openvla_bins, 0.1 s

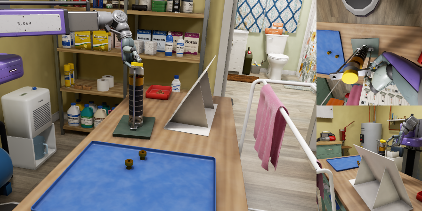R -84 -173 1157, 63 53 -57, -21 82 53, 3, tips 15 36 120, 14 75 122, 7 33 70, -8 29 65, -17 31 57. Base. Camera 503, 5 -94 -34

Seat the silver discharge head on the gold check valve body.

127 129 129 128 128 128 0 128 124 130 126 140 129 128 128 128 128 128 130 128 128 128 128 128 128
